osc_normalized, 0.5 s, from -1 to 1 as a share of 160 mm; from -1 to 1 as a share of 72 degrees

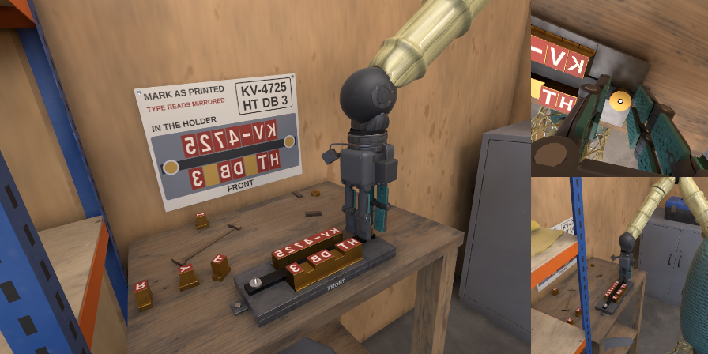R 544 -88 57, 0 1 -100, 13 -99 -1, 31. Base. Camera 210 240 316, 88 -36 -32, -41 -91 -11

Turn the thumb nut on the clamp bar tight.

[-0.003, 0.002, 0.003, -0.002, -0.008, 0.795, 0.44, 0.000, 0.000, 0.000]
